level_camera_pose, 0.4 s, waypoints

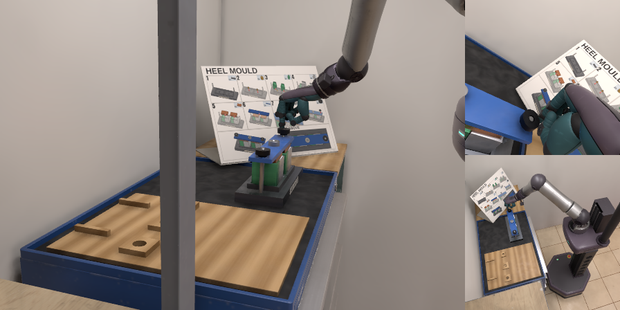R 147 230 1201, -23 97 12, -85 -26 45, 0, tips 21 44 80, 16 54 126, 6 43 75, -10 40 66, -22 39 60. Base. Camera 357, 1 25 97, 100 -3 0
R537557550477597512415474545000t500500500i500500500m500500500r500500500l500500500 B500500500

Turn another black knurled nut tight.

R541558545478597512415475546000i500497499r500500501l500500501
